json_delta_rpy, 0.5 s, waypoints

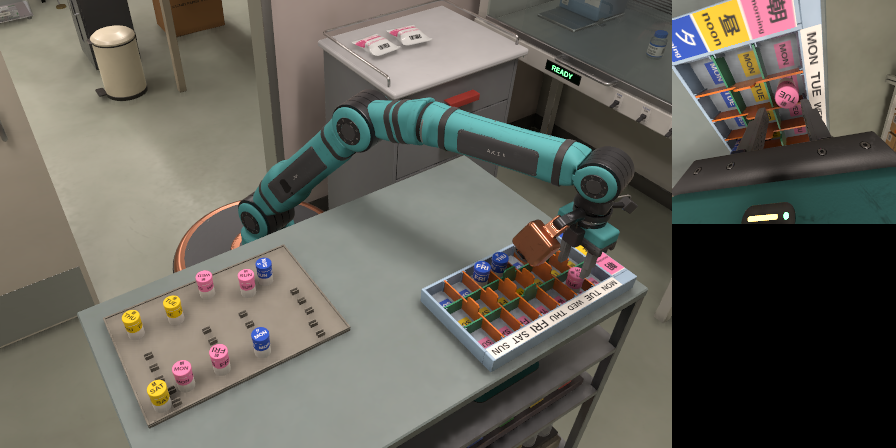R 957 196 969, 0 0 -100, 99 -11 0, 46. Base. Camera 1381 -733 1869, -60 46 -65, 62 79 -2

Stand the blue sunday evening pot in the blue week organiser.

{"arm": {"position": {"x": -132.5, "y": -146.7, "z": 12.1}, "rotation": {"roll": 0.1, "pitch": -0.1, "yaw": 0.0}}, "base": {"forward": 0.1, "left": 0.0, "turn_left": 0.0}}
